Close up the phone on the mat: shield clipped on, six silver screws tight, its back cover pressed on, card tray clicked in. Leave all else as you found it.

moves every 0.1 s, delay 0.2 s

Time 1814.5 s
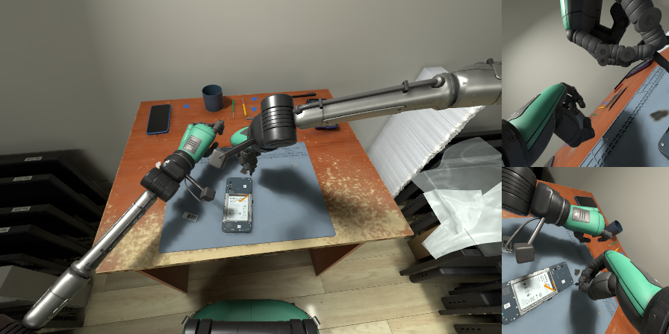C552 R501599326512599500430508571000t513538625i521548622m504554623r491533567l481534562e590519290 L479605356527564572461576448011t517471607i518435608m506457574r490460566l479460560e413592237 E500544

R502499499500460501500
R502499501500461501500
R502499500500460501500e505531500
R503500500500456501500e502545501
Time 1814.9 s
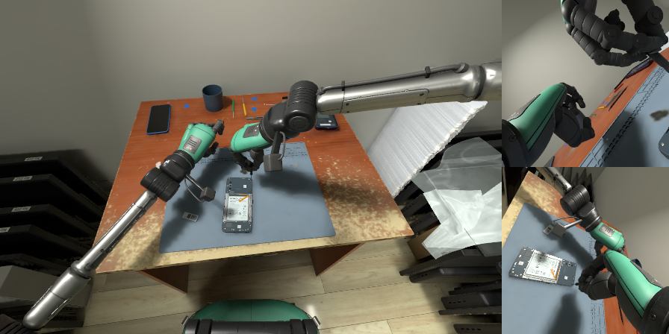C552 R502598326509599507403508522000t513538625i521548622m504554623r491533567l481534562e593519288 L479605357527564572461576448011t517471607i518435608m506457574r490460566l479460560e414592237 E500544

R505501500500453501500
R505501501500448501500
R503500501501443500500
R502500502501440500500e459509516
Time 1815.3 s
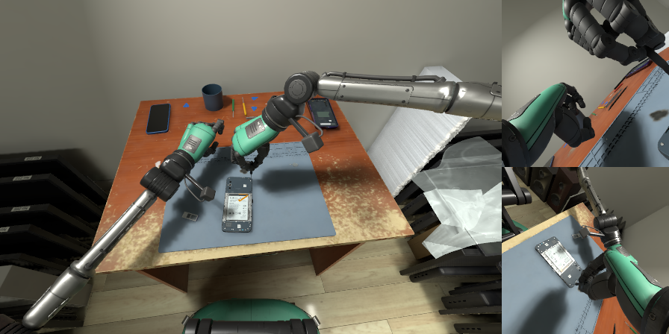C553 R503598326501599511413506451000t513538625i521548622m504554623r491533567l481534562e591533290 L479604356527564572461576448011t517471607i518435608m506457574r490460566l479460560e413592237 E500544

R502500503501440500500
R502500503500448500500
R502500502500457500500e464498510
R501500502501475499500
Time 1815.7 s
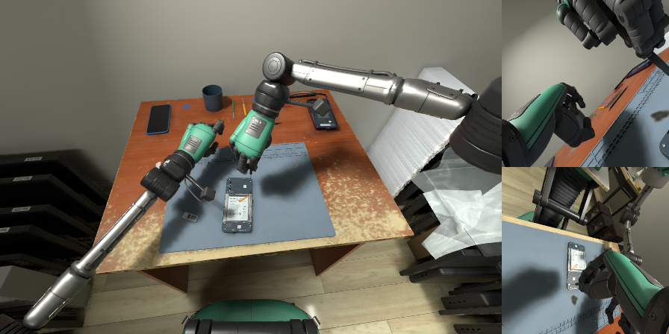C552 R504598327492599509465506407000t513538625i521548622m504554623r491533567l481534562e575537295 L479605357527564572461576448011t517471607i518435608m506457574r490460566l479460560e414592237 E500544

R501501501501492499500
R501501500501503499500
R501501500500506499500
R500500500500505500500
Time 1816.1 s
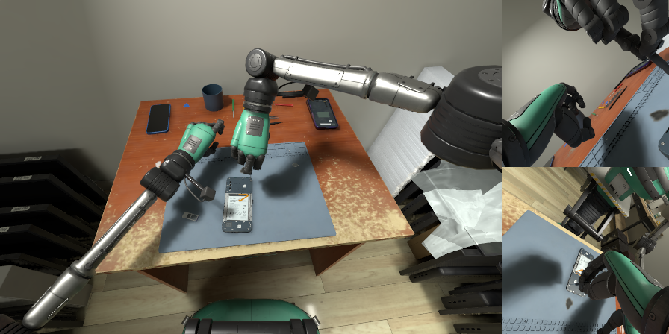C553 R504598327491599508484506402000t513538625i521548622m504554623r491533567l481534562e570536297 L479605356527564572461576448011t517471607i518435608m506457574r490460566l479460560e414592237 E500544

R499500500500503500500
hold
R500500499
hold
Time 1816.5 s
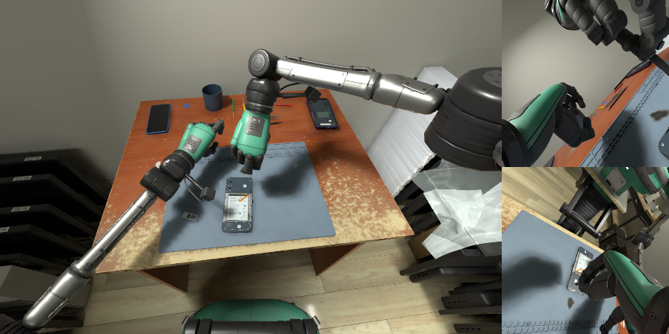C552 R504598328492599508479506402000t513538625i521548622m504554623r491533567l481534562e571536296 L479605356527564572461576448011t517471607i518435608m506457574r490460566l479460560e414592237 E500544

hold
R500500500500502500500
R500500500500504500500
hold
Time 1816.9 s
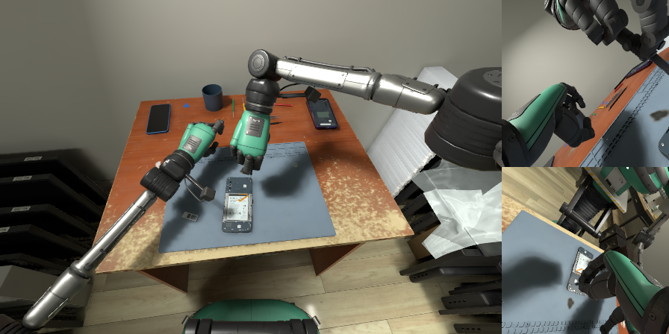C552 R504599327492599508478506403000t513538625i521548622m504554623r491533567l481534562e571536296 L479605356527564572461576448011t517471607i518435608m506457574r490460566l479460560e413592237 E500544

hold
hold
R500500500500502500500
R500500500500503500500
R500500500500503500500
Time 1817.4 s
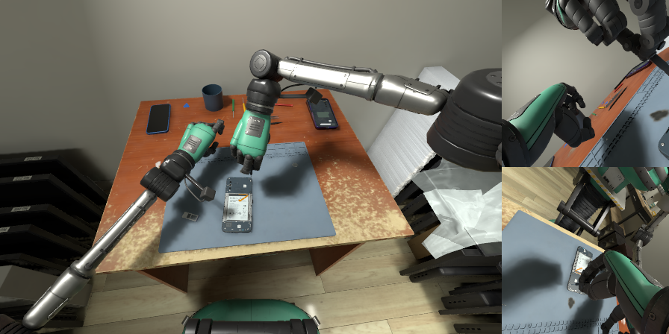C552 R504599327492599509476506403000t513538625i521548622m504554623r491533567l481534562e572536296 L479605356527564572461576448011t517471607i518435608m506457574r490460566l479460560e413592237 E500544

hold
hold
R500499499500502500500
R500499499500503500500
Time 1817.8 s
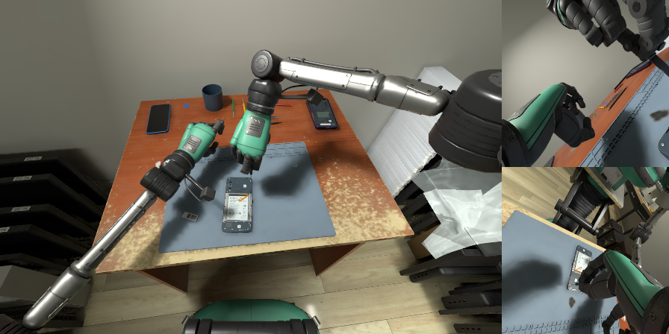C552 R504599328492599509472506404000t513538625i521548622m504554623r491533567l481534562e573536296 L479605356527564572461576448011t517471607i518435608m506457574r490460566l479460560e413592237 E500544

R500500499500503500500
hold
hold
hold
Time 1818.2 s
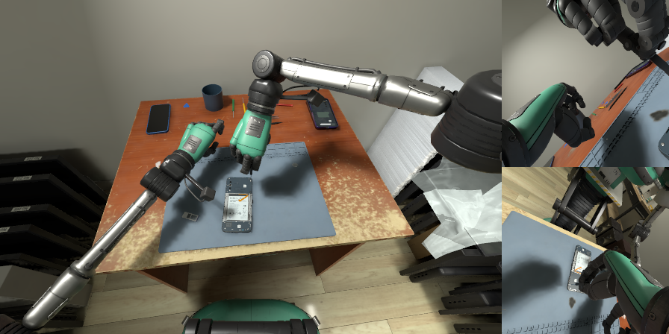C552 R504599327493599509469506405000t513538625i521548622m504554623r491533567l481534562e574536296 L479605356527564572461576448011t517471607i518435608m506457574r490460566l479460560e414592237 E500544

R500499500500502500500
R500499500500504500500
hold
hold
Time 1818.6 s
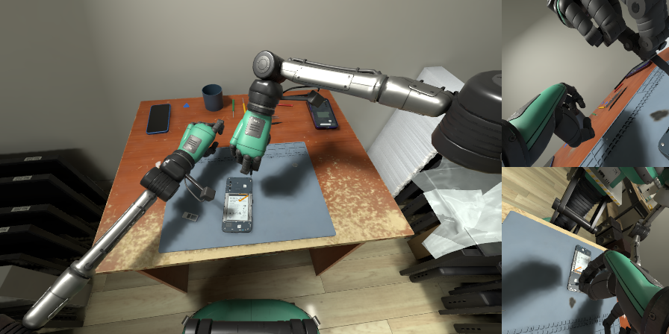C552 R504599327493599509468506406000t513538625i521548622m504554623r491533567l481534562e574536296 L479605356527564572461576448011t517471607i518435608m506457574r490460566l479460560e414592237 E500544

hold
R500500499500502500500
R500500499500503500500
R500500500500503500500
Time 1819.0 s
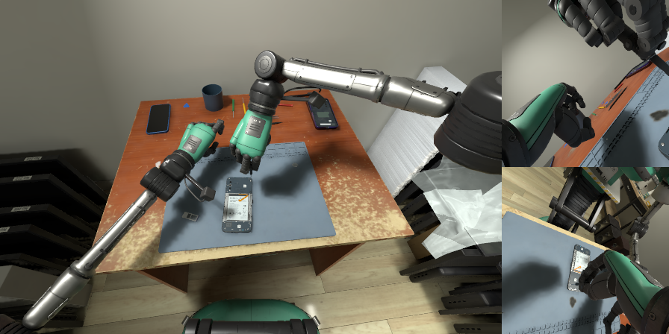C552 R504599327493599509465506407000t513538625i521548622m504554623r491533567l481534562e575537296 L479605356527564572461576448011t517471607i518435608m506457574r490460566l479460560e413592237 E500544

R500499500
hold
hold
R500500500
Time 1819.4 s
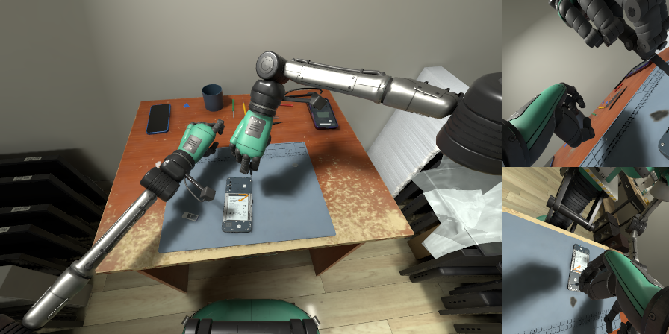C552 R504599327493599510463506407000t513538625i521548622m504554623r491533567l481534562e575537295 L479605356527564572461576448011t517471607i518435608m506457574r490460566l479460560e413592237 E500544

hold
R500501500
hold
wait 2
R500499500
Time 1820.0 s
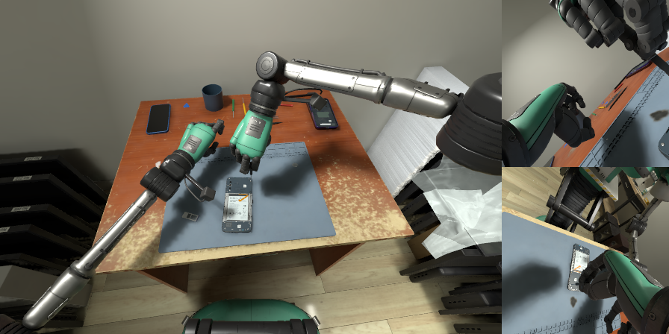C552 R504599327493599510463506407000t513538625i521548622m504554623r491533567l481534562e575537295 L479605356527564572461576448011t517471607i518435608m506457574r490460566l479460560e414592237 E500544

R500498500
R500498500500501500500
R500499500500502500500
R500500499500504500500
R500501499500504500500
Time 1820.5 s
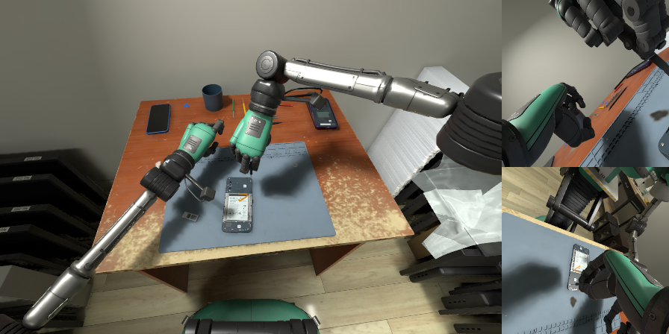C552 R504598327493599510462506408000t513538625i521548622m504554623r491533567l481534562e575537295 L479605356527564572461576448011t517471607i518435608m506457574r490460566l479460560e414592237 E500544

R500500500500503500500
hold
hold
hold
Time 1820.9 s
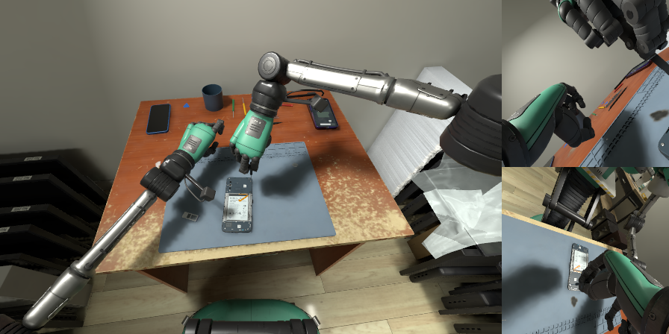C552 R504599327494599510458506410000t513538625i521548622m504554623r491533567l481534562e576537295 L479605356527564572461576448011t517471607i518435608m506457574r490460566l479460560e413592237 E500544

R500500499500502500500e501496500
R500500499500503500500
R500499499500503500500
hold
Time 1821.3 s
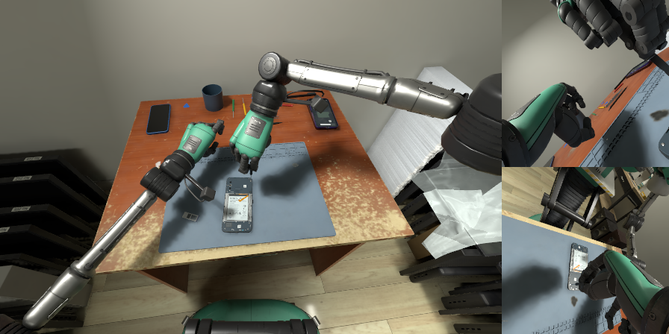C552 R504599327494599510455506411000t513538625i521548622m504554623r491533567l481534562e577536295 L479605356527564572461576448011t517471607i518435608m506457574r490460566l479460560e414591237 E500544

R500500500
hold
hold
R500500500500502500500
R500500500500503500500
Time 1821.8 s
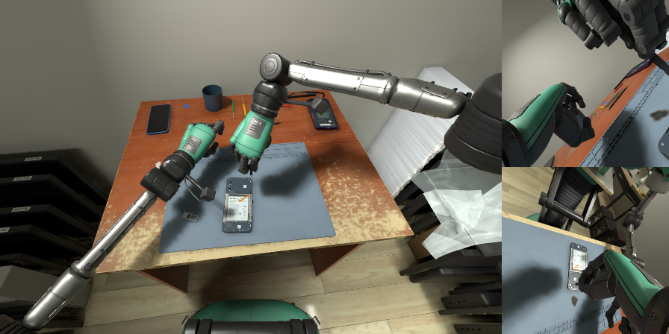C552 R504599327494599510454506411000t513538625i521548622m504554623r491533567l481534562e577536295 L479605357527564572461576448011t517471607i518435608m506457574r490460566l479460560e414592237 E500544

R500500500500503500500
hold
hold
hold
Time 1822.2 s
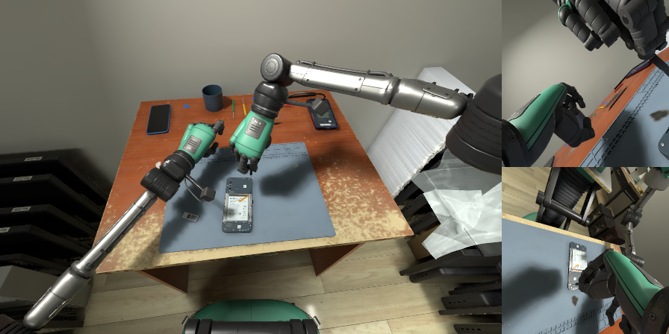C552 R504599327495599510451506413000t513538625i521548622m504554623r491533567l481534562e578536295 L479605357527564572461576448011t517471607i518435608m506457574r490460566l479460560e414592237 E500544

hold
hold
hold
hold
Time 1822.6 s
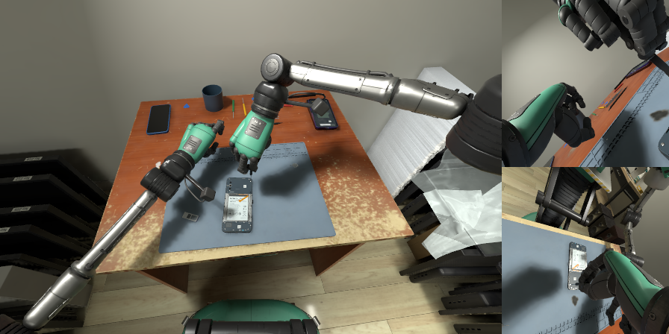C552 R504599327495599510451506413000t513538625i521548622m504554623r491533567l481534562e578536295 L479605357527564572461576448011t517471607i518435608m506457574r490460566l479460560e414592237 E500544

hold
hold
R500499499
hold
R500499500500501500500
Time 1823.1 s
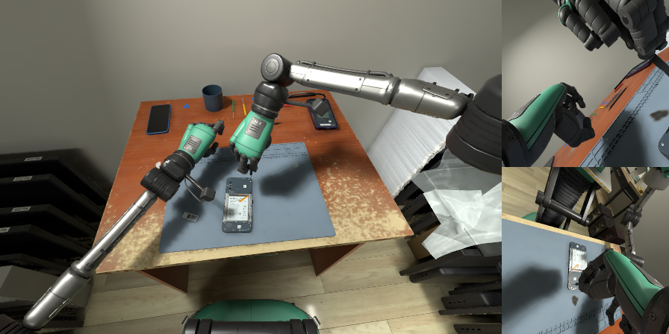C552 R504599327495599510451506413000t513538625i521548622m504554623r491533567l481534562e578536295 L479605357527564572461576448011t517471607i518435608m506457574r490460566l479460560e414592237 E500544

R500499500500502500500
R500500500500503500500
R500500499500504500500
hold
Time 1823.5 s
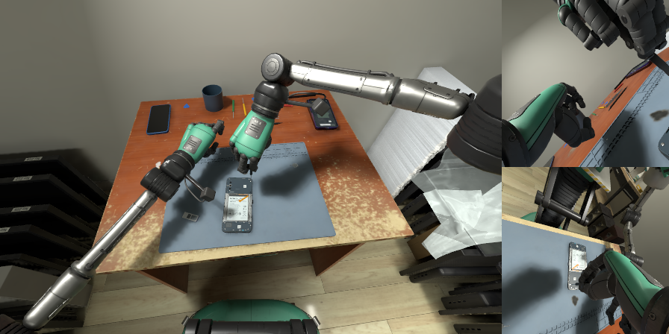C552 R504599327495599510450506414000t513538625i521548622m504554623r491533567l481534562e579536294 L479605357527564572461576448011t517471607i518435608m506457574r490460566l479460560e414592237 E500544

hold
hold
R499500500500502500500
R499500500500504500500
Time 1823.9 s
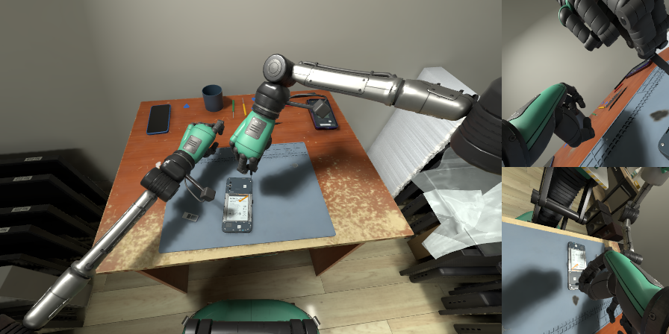C552 R504599327495599510447506415000t513538625i521548622m504554623r491533567l481534562e579536294 L479605357527564572461576448011t517471607i518435608m506457574r490460566l479460560e414592237 E500544

hold
hold
hold
R500499499500502500500
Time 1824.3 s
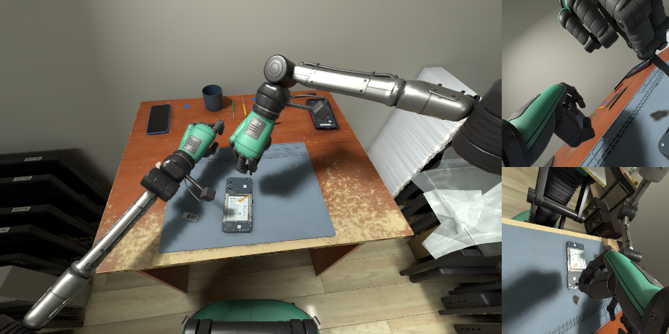C552 R503599327496599511444506417000t513538625i521548622m504554623r491533567l481534562e580536294 L479605357527564572461576448011t517471607i518435608m506457574r490460566l479460560e414592237 E500544

R500499499500504500500
hold
hold
R500500500
hold
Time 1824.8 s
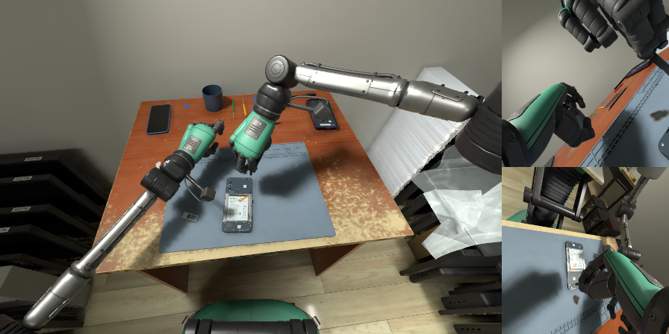C552 R504599327496599511441506419000t513538625i521548622m504554623r491533567l481534562e581536294 L479605357527564572461576448011t517471607i518435608m506457574r490460566l479460560e414592237 E500544

hold
R500500500500502500500
R500500500500504500500
hold
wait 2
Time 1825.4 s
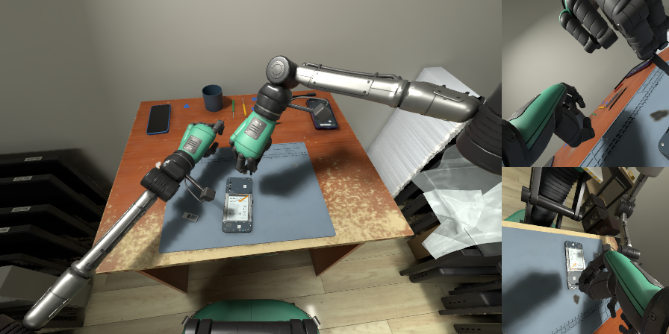C552 R504599327496599511439506421000t513538625i521548622m504554623r491533567l481534562e582537293 L479605357527564572461576448011t517471607i518435608m506457574r490460566l479460560e414592237 E500544

hold
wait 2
R500500500
R500501499
hold
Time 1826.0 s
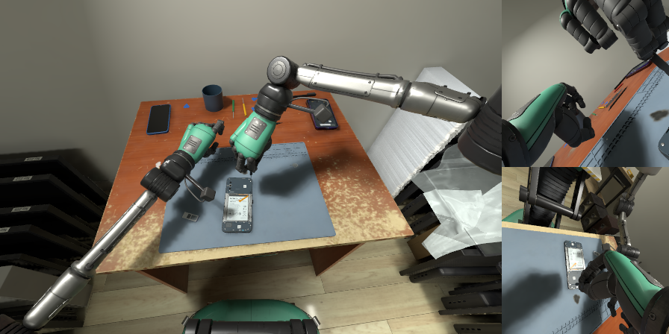C552 R504599327496599511439506421000t513538625i521548622m504554623r491533567l481534562e581537293 L479605357527564572461576448011t517471607i518435608m506457574r490460566l479460560e414592237 E500544

R501501499500501500500
R501501500500504500500
R500501500500507500500
R499500500500511500500
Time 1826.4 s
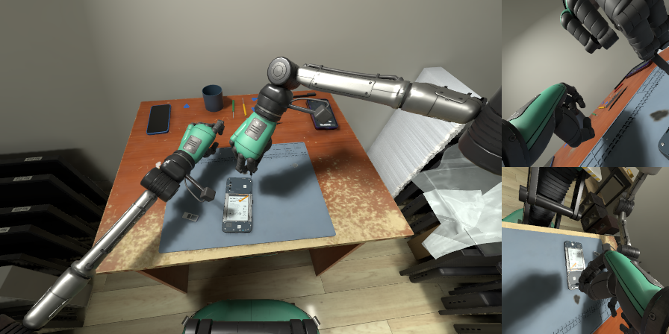C552 R504599327496599511437506423000t513538625i521548622m504554623r491533567l481534562e582537293 L479605357527564572461576448011t517471607i518435608m506457574r490460566l479460560e414592237 E500544

R499500499500514500500e510496497
R499501499500516500500
R499501499500516500500
R499500499500515500500
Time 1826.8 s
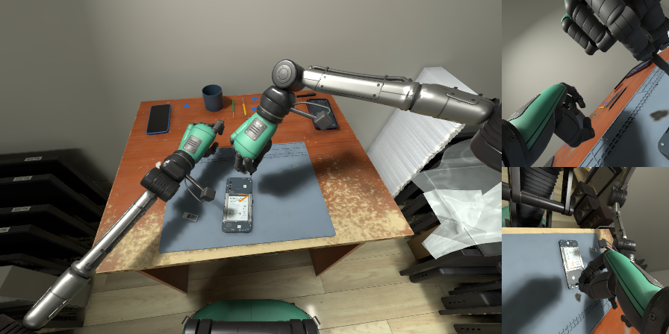C552 R503599326499599512424506435000t513538625i521548622m504554623r491533567l481534562e586536292 L479605356527564572461576448011t517471607i518435608m506457574r490460566l479460560e414592237 E500544

R499500500499515500500
R499501500499513500500
R499501500500510500500
R500500500500506500500
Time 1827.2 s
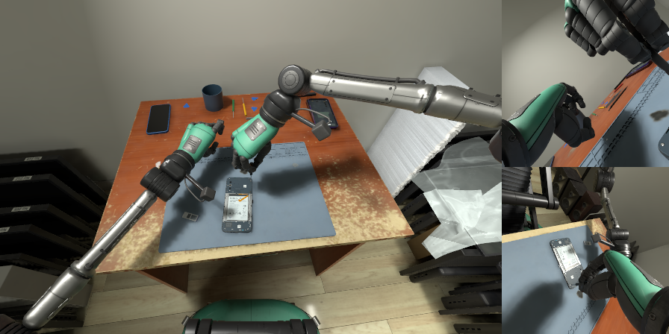C552 R503599326501599511413506452000t513538625i521548622m504554623r491533567l481534562e589535290 L479605356527564572461576448011t517471607i518435608m506457574r490460566l479460560e414592237 E500544

R500500499
hold
hold
hold
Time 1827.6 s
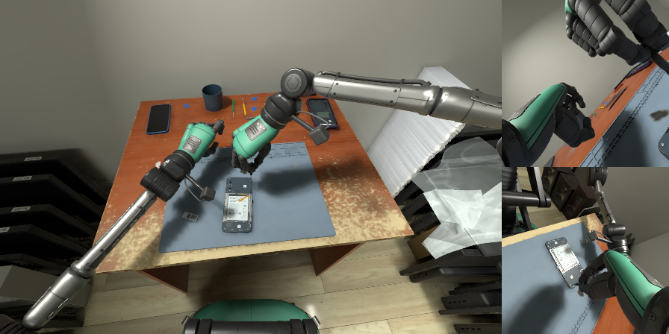C552 R503599326502599511410506456000t513538625i521548622m504554623r491533567l481534562e590535290 L479605357527564572461576448011t517471607i518435608m506457574r490460566l479460560e414592237 E500544

R500501500500504500500
R499501500500509499500
R499501500500514499500e506493497
R499500500500518500500
R499500500500519500500
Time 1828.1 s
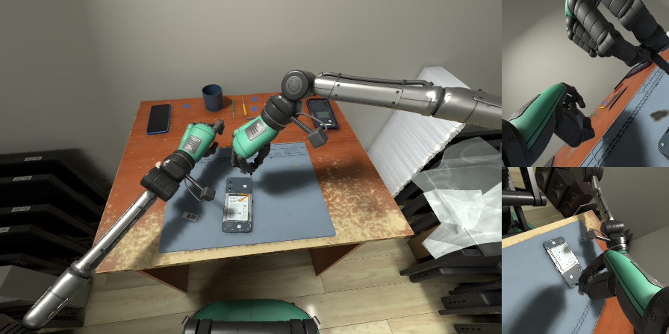C552 R503599326504599510405507469000t513538625i521548622m504554623r491533567l481534562e592534289 L479605356527564572461576448011t517471607i518435608m506457574r490460566l479460560e414592237 E500544

R499501500500519500500
R499501500500519500500
R498500500500520500500e505489498
R498500500500520500500
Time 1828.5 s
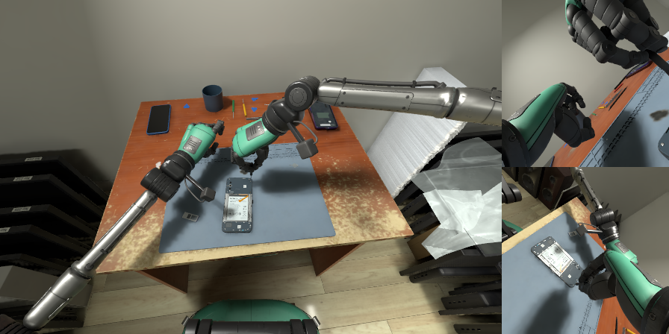C552 R502599326506599509400507496000t513538625i521548622m504554623r491533567l481534562e594531288 L479605357527564572461576448011t517471607i518435608m506457574r490460566l479460560e414592237 E500544

R499500500500519500500
R499500500500519500500
R499501501500519500500
R498501501500516500500e498492501
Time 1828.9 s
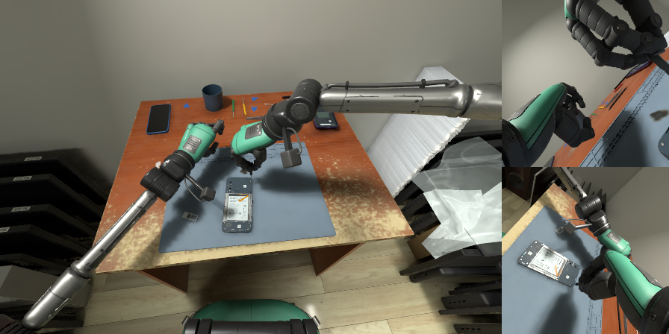C552 R502599326508599507402507519000t513538625i521548622m504554623r491533567l481534562e596527287 L479605356527564572461576448011t517471607i518435608m506457574r490460566l479460560e414592237 E500544

R499501500499513500500
hold
R500501500500503500500
hold
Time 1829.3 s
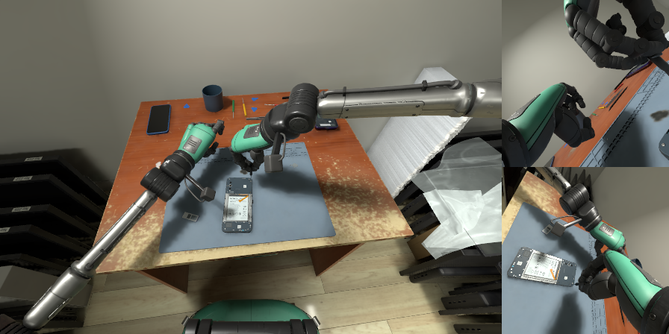C552 R501599326509599505407507537000t513538625i521548622m504554623r491533567l481534562e595525288 L479605357527564572461576448011t517471607i518435608m506457574r490460566l479460560e414592237 E500544

hold
hold
R500501499499504499500
R500501500499509499500
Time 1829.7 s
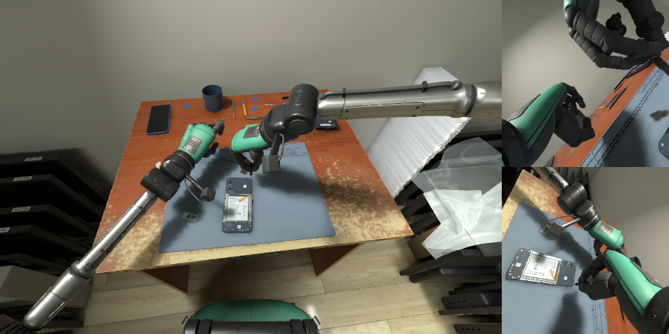C552 R501599326509599505408507537000t513538625i521548622m504554623r491533567l481534562e595525288 L479605357527564572461576448011t517471607i518435608m506457574r490460566l479460560e414592237 E500544

R499501500500514500500
R499501500500518500500
R499500500500519500500
R499500501500519500500
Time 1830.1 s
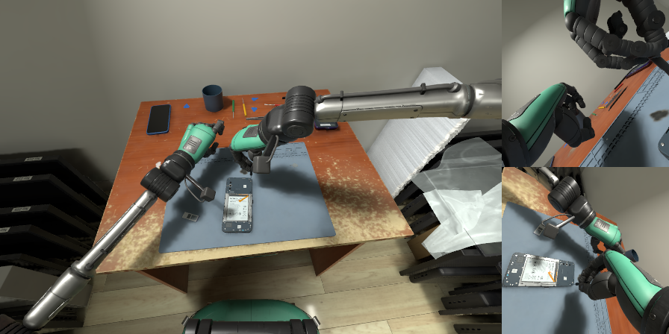C552 R501599326510599503416507553000t513538625i521548622m504554623r491533567l481534562e594525288 L479605357527564572461576448011t517471607i518435608m506457574r490460566l479460560e414592237 E500544

R499501501500519500500
R499501501499520500500e491500505
R499501501499520499500
R499500501500520499500
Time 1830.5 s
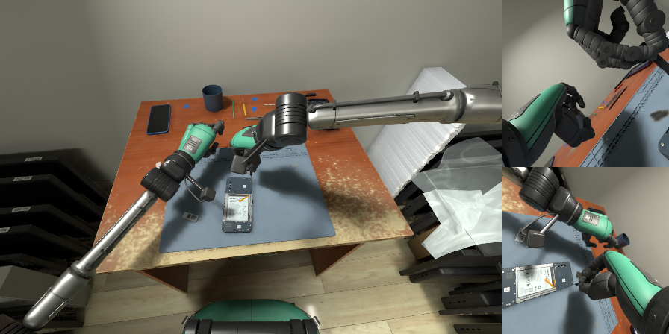C552 R501599327511599500433507574000t513538625i521548622m504554623r491533567l481534562e592526289 L479605357527564572461576448011t517471607i518435608m506457574r490460566l479460560e414592237 E500544

R499501501500519499500
R499501501500519500500
R500501501499516500500
R500501500499513500500
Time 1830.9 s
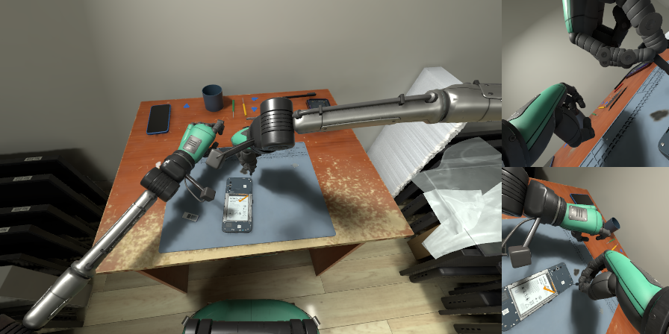C552 R501599327511599497455508589000t513538625i521548622m504554623r491533567l481534562e588527292 L479605357527564572461576448011t517471607i518435608m506457574r490460566l479460560e414592237 E500544

hold
R500501500500503500500
hold
hold
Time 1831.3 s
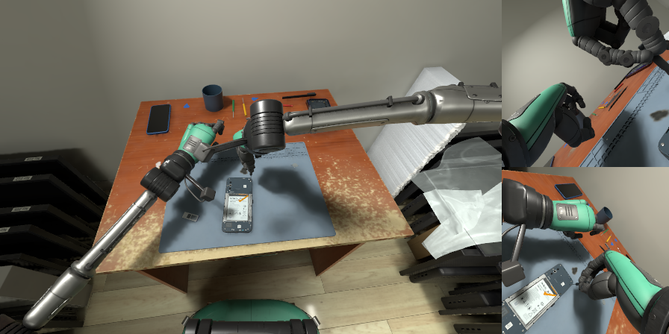C552 R500599327510599495466508594000t513538625i521548622m504554623r491533567l481534562e586528292 L479605357527564572461576448011t517471607i518435608m506457574r490460566l479460560e414592237 E500544

R500501500500504499500
R500501501500509499500
R500501501499514500500e490500504
R501501501499517500500
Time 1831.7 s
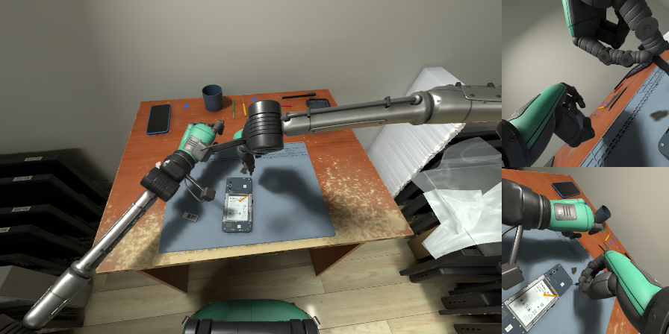C552 R500599328511599495472508596000t513538625i521548622m504554623r491533567l481534562e585528293 L479605357527564572461576448011t517471607i518435608m506457574r490460566l479460560e414592237 E500544

R501501501499519500500
R500501501500519499500
R500501501500519499500
R500501500499519499500
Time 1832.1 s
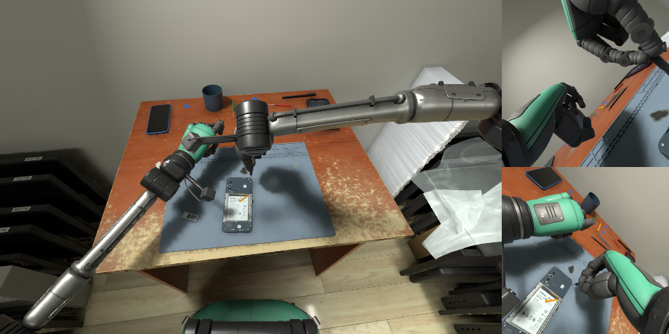C552 R501599328509599492496508600000t513538625i521548622m504554623r491533567l481534562e580529295 L479605357527564572461576448011t517471607i518435608m506457574r490460566l479460560e414592237 E500544

R501501500499520500500e486502504
R501501501499520500500
R501501501499519500500
R500501500499518499500
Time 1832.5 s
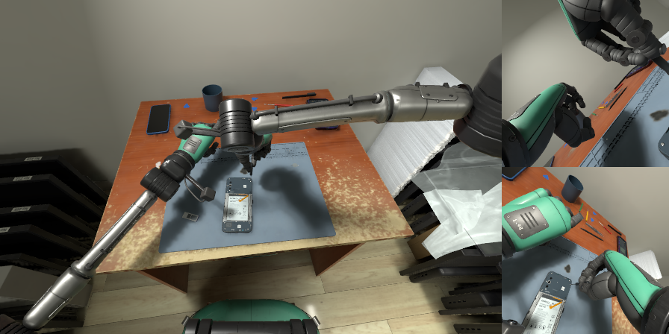C552 R501599329506599490523508597000t513538625i521548622m504554623r491533567l481534562e574530296 L479605356527564572461576448011t517471607i518435608m506457574r490460566l479460560e414592237 E500544

R501501500499516499500
R500501500500513500500
R501501500500508500500
R500501500
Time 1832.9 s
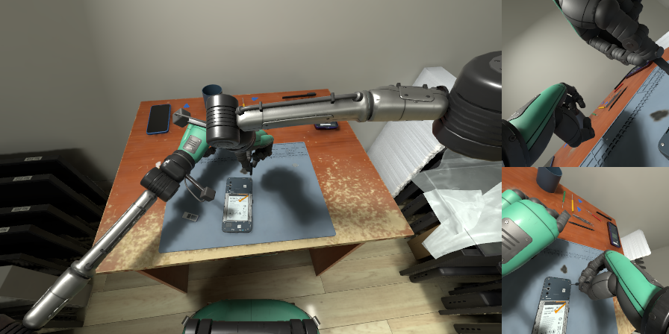C552 R501599329504599489546508589000t513538625i521548622m504554623r491533567l481534562e570532297 L479605357527564572461576448011t517471607i518435608m506457574r490460566l479460560e414592237 E500544

hold
hold
hold
R500501499499503500500
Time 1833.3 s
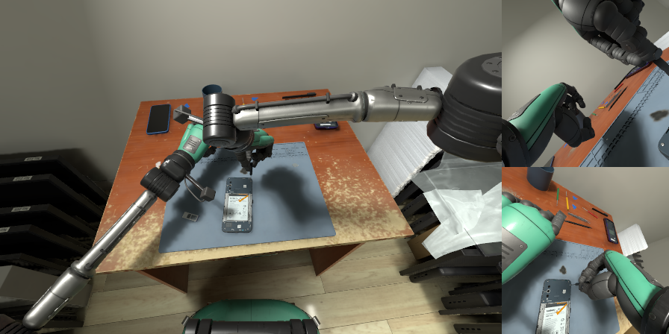C552 R501599329504599489547508588000t513538625i521548622m504554623r491533567l481534562e569532297 L479605357527564572461576448011t517471607i518435608m506457574r490460566l479460560e414592237 E500544

R500501500499508500500
R501501500499513500500
R501501500499516500500e490502501
R501501500499517500500
R501501500499517499500
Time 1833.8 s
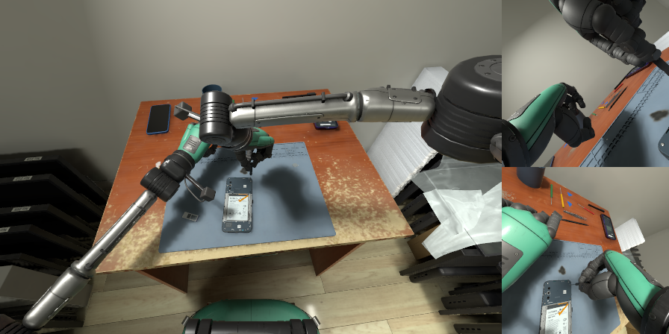C552 R501599329502599488558509581000t513538625i521548622m504554623r491533567l481534562e567534298 L479605357527564572461576448011t517471607i518435608m506457574r490460566l479460560e414592237 E500544

R501502500499517499500
R501501500499517500500e488499502
R501501500499517500500e489493502
R501501500500517500500
